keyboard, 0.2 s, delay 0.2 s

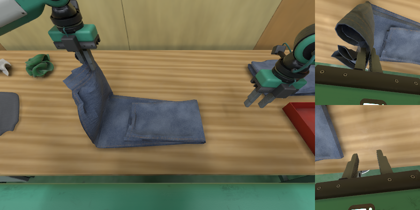R 328 363 289, -8 100 0, 100 8 -1, 40. L -225 283 384, 1 100 0, 100 -1 0, 8. Base. Head 0 52. Camera 1335, 0 79 61, 100 0 0

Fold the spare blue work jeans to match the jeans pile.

L> d39 f1 j3 x3
